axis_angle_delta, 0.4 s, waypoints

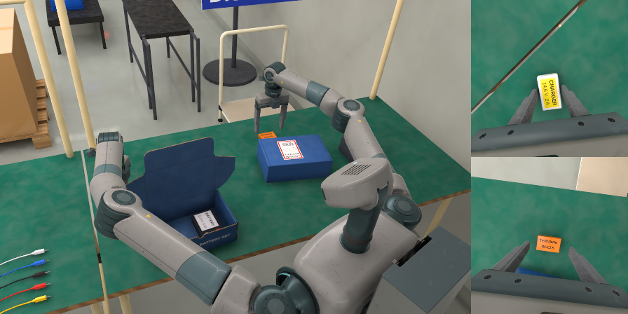R 774 -420 58, 0 0 -100, -33 -94 0, 103. L 781 268 19, 0 0 -100, 62 -78 0, 62. Base. Camera -229 625 1077, 58 -50 -64, -63 -78 4

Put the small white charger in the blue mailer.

right position: 0.0 0.0 0.0
left position: 0.0 -0.1 -0.2; rotation: 0.37 -0.72 0.59 0.1; gripper: 4.1
base: 0.0 0.0 0.0
